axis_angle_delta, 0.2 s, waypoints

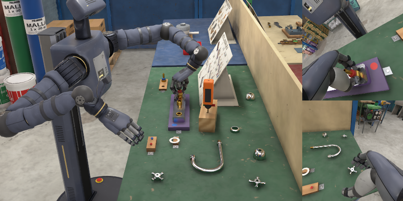R 410 -424 174, 20 46 -86, 92 -40 0, 70, tips 15 4 125, 21 89 125, 4 89 125, -13 89 121, -27 90 109. L 458 177 66, 1 0 -100, 90 43 0, 14, tips 16 -33 123, 24 -62 124, 5 -64 124, -10 -43 56, -22 -42 51. Base. Camera 824 -1475 838, -27 86 -43, 96 28 -6

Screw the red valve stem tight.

right position: -0.1 -0.1 0.0; rotation: 0.96 -0.24 0.17 0.1; gripper: 7.0; thumb: 0.0 0.0 0.0; index: 0.0 0.0 0.0; middle: 0.0 0.0 0.0; little: 0.0 0.1 0.0
left position: 0.0 -0.2 0.1; rotation: 0.01 0.00 -1.00 27.0; gripper: 0.0; thumb: -0.1 -3.3 -1.7; index: -0.3 1.4 -0.5; middle: 0.0 1.7 -0.8; ring: 0.0 0.0 0.0; little: 0.1 0.1 0.0
base: 0.0 0.0 0.0
